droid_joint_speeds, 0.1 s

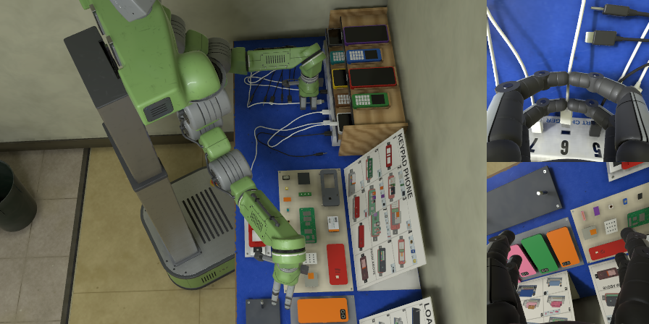R joints 88 -20 82 52 61 -149 -72, 99 -601 1006, 0 0 -100, 70 71 0, 126, tips 18 -74 147, 18 74 147, -18 74 147, -18 -74 147. L joints -27 17 21 54 145 115 53, 505 -34 829, -5 -3 -100, 44 90 -5, 0, tips 18 7 131, 18 -6 132, -18 -8 131, -18 7 131. Torso joints 790. Base. Camera -124 -968 2527, 17 44 -88, 88 -47 -6

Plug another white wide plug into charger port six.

[-0.01, 0.00, 0.00, 0.00, 0.00, 0.00, 0.00, 0.00, 0.000, 0.000, 0.000, 0.000, 0.000, 0.000, 0.000, 0.000, 0.000, 0.000, 0.000, 0.000, 0.00, 0.04, -0.02, -0.04, 0.01, -0.03, 0.02, 1.00, 0.000, 0.010, 0.010, 0.000, -0.010, 0.010, 0.000, -0.010, 0.010, 0.000, 0.005, 0.010, 0.000, 0.000, 0.000, 0.00]
